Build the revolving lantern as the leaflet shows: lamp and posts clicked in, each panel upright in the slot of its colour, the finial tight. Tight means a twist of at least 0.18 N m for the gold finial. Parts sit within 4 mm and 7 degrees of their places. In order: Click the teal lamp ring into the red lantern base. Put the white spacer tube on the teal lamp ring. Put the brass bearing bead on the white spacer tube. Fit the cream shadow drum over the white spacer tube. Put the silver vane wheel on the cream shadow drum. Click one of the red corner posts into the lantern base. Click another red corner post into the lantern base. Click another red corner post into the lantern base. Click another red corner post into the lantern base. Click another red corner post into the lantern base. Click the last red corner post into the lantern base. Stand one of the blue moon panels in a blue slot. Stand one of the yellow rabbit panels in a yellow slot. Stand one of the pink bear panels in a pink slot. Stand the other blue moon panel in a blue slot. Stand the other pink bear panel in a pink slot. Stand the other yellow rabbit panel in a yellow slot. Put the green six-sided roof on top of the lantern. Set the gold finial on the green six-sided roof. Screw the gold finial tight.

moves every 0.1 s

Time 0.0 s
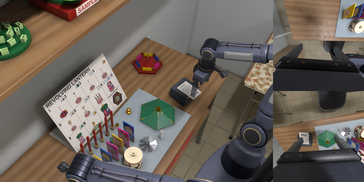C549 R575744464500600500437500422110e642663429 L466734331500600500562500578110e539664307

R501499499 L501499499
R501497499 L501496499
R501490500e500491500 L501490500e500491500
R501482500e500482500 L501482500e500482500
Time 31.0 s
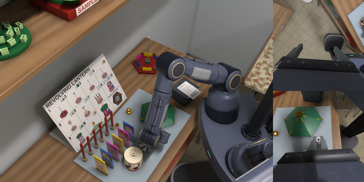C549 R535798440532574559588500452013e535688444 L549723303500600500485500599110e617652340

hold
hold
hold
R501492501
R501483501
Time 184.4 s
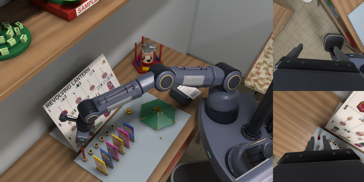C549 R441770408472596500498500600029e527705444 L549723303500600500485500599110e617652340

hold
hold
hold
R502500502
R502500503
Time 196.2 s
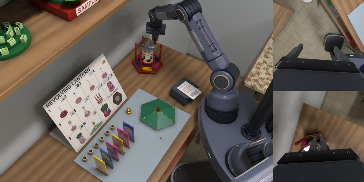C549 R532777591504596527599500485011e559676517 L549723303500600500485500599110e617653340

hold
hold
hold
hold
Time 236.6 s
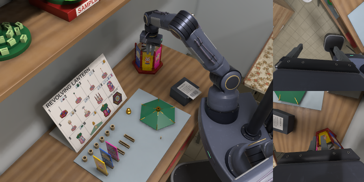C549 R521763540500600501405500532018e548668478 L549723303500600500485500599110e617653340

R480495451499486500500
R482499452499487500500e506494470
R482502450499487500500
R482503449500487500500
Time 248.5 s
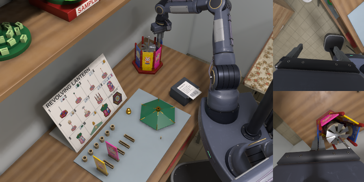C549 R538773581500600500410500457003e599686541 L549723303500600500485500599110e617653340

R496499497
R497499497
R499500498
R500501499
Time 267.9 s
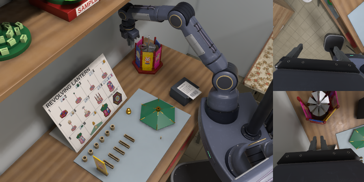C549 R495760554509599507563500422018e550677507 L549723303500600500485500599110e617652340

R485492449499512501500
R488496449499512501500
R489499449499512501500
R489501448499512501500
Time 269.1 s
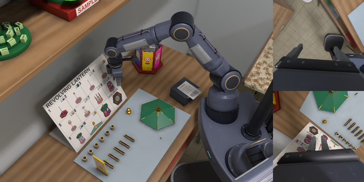C549 R480763485507600501514500401018e546669478 L549723303500600500485500599110e617652340

R490504448499511502500
R491505448500512502500
R492504449500512501500
R491504448499512501500
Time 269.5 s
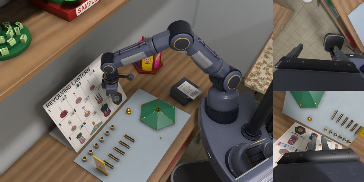C549 R476765462505600500496500400018e544671466 L549723303500600500485500599110e617652340

R490504449499511501500
R490504449500511501500
R491505448500512501500e494515466
R491505448500512502500
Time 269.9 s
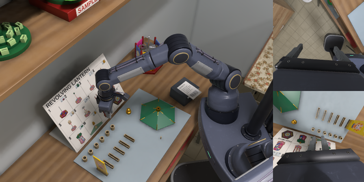C549 R472767440504600500478501402018e541676453 L549723303500600500485500599110e617652340

R491505448500512502500
R491505448500512501500
R492505449500511501500
R492506450500511501500
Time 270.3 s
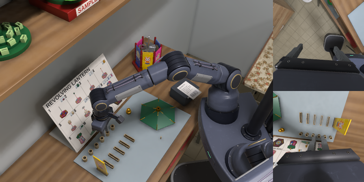C549 R468770417502600500461501408018e538685440 L549723303500600500485500599110e617652340

R492506449500512502500
R493506452500512502500
R494505455499510501500
R495505465499508501500
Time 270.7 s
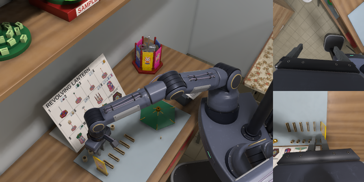C549 R464772396501600500447500415018e535700430 L549723303500600500485500599110e617652340

R497504477500505501500
R499501490
R500499498499501500500
hold
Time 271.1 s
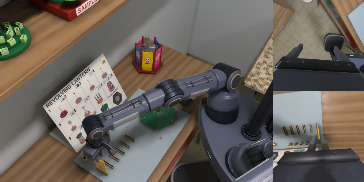C549 R463773392500600500443500418018e533709427 L549723303500600500485500599110e617652340

hold
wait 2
R502500502
R502500503
hold
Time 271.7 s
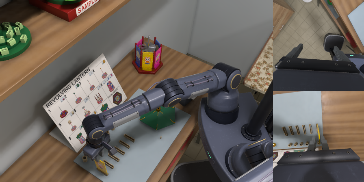C549 R464773392500600500443500417018e534708427 L549723303500600500485500599110e617652340

hold
hold
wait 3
R500501500
R499504499
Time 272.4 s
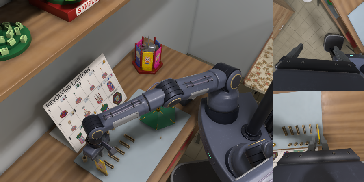C549 R463774391500600500443500417018e533709427 L549723303500600500485500599110e617652340

R500509500
R501513501
R501513502
R502513502
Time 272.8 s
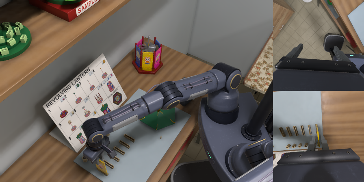C549 R463779391500600500443500418018e533712427 L549723303500600500485500599110e617652340

R504508505
R506502508
R505498507
hold
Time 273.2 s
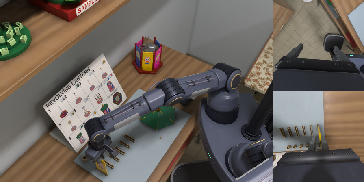C549 R464781393500600500444500417018e534707427 L549723303500600500485500599110e617652340

hold
R501499501500500500482
hold
hold
hold
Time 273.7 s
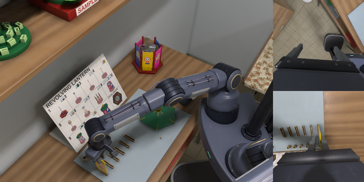C549 R464781393500600500444500417013e534707427 L549723303500600500485500599110e617652340

hold
hold
hold
hold
R501484501
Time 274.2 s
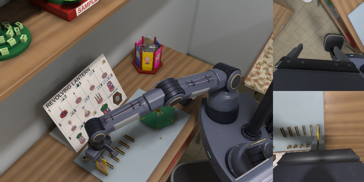C549 R464780393500600500444500417003e534707427 L549723303500600500485500599110e617652340

R500469504
R498462519500499500500
R496464535500497500500
R495464544500496500500
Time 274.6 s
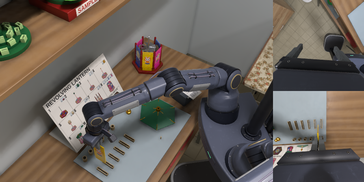C549 R463765403500600500446500416003e535698432 L549723303500600500485500599110e617652340

R498467545500496500500
R501469547500495500500
R505473547501495500500e509472520
R508475550501496500500e512472521
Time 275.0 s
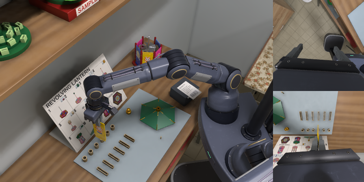C549 R463752423500600500452500412003e538685442 L549723303500600500485500599110e617652340

R512478550500496500500e513472523
R515482551500496500500
R517485550500496500500
R519487552500496499500
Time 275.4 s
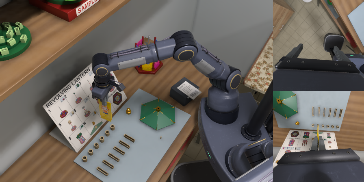C549 R469745445499600499458499409003e545672453 L549723303500600500485500599110e617653340

R521488552501496499500
R522489551501496500500
R522488550500497500500
R521488551500497500500
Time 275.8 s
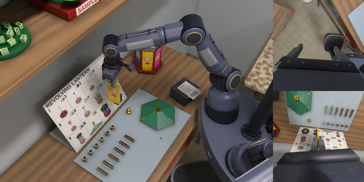C549 R478740467500600500462500407003e554663465 L549723303500600500485500599110e617653340

R521489552500496500500
R521489550500496500500
R521489549500496499500
R521488551501496499500
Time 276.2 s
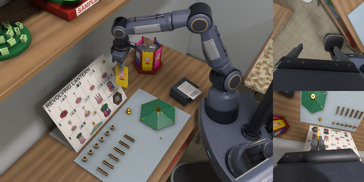C549 R487735489500600499469500405003e561658477 L549723303500600500485500599110e617653340

R521489551501496500500
R521489550500496500500
R521489550500496500500
R521488551500496500500
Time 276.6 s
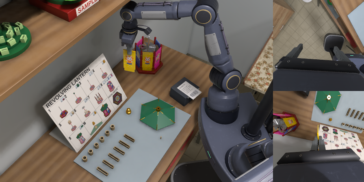C549 R496731511500600500475500403003e568656486 L549723303500600500485500599110e617653340

R520489549500497500500
R521489550501497500500
R521489550501496500500
R522488551500496500500e499503510
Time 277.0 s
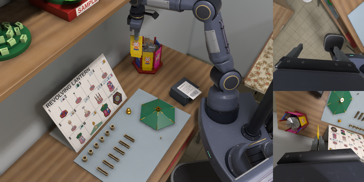C549 R504726533500600500480500402003e571656493 L549723303500600500485500599110e617653340

R521489551500496500500
R520489549500496500500
R521489550501496500500
R522490549501496500500
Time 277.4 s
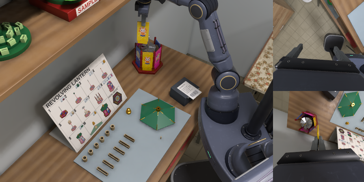C549 R513721555500600500486500401003e569659498 L549723303500600500485500599110e617652340

R522492549500497500500
R521494550500497500500
R522497551501497500500
R522501547501498500500
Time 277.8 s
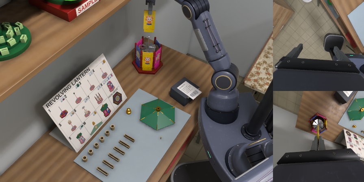C549 R522720577500600500490500400003e564667509 L549723303500600500485500599110e617652340

R522505543
R518509535500499500500
R514514529
R510526525
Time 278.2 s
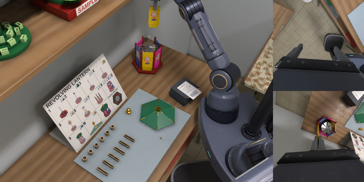C549 R529725592501600499492499400003e562677522 L549723303500600500485500599110e617652340

R507538523
R502547517
R498551510
R494552504
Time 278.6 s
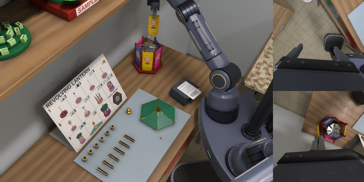C549 R529746599501600499492499400003e560685527 L549723303500600500485500599110e617652340

R492552501
R491551499e486516501
R491547498e487517501
R493537498e491514502
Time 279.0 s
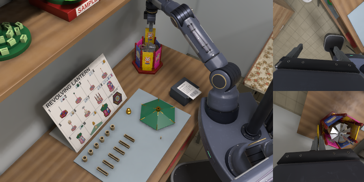C549 R525768598501600500492500400003e555692528 L549723303500600500485500599110e617652340

R496524499e495510502
R499510499e497505500
R501502499
hold
hold
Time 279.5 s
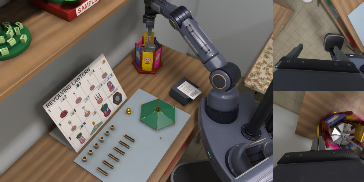C549 R524773598501600500492500400003e554695529 L549723303500600500485500599110e617653340

hold
hold
R500499499
R500498498
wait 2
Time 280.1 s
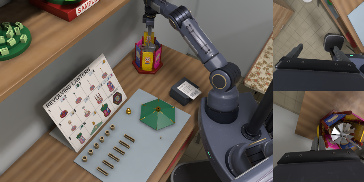C549 R524772598501600500492500400003e554695528 L549723303500600500485500599110e617653340

hold
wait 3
R500500489
R499501480
R500499483
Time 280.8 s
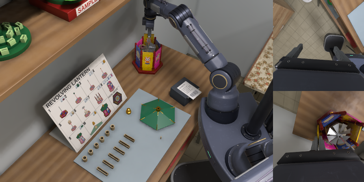C549 R523773593500600500492500400003e553691525 L549723303500600500485500599110e617653340

R501499490
R501499494
R500500495
hold
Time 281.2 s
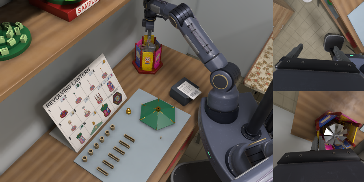C549 R523773590501600500492500400003e553688523 L549723303500600500485500599110e617653340

R501500499
R501502500
R501505499
R501506499
